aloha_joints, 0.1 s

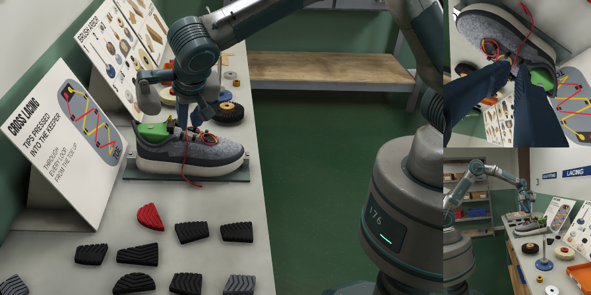R joints 6 33 83 -31 68 101, 624 -183 1015, -6 -47 -88, 100 -8 -3, 11. Torso joints 118. Base. Camera 849 650 1502, -29 -79 -54, -94 34 2
[0.108, 0.576, 1.446, -0.539, 1.183, 1.760, 0.13, 0.118, 0.000, 0.000, 0.000]

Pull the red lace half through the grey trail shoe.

[0.060, 0.527, 1.609, -0.788, 1.126, 2.074, 0.13, 0.118, 0.000, 0.000, 0.000]
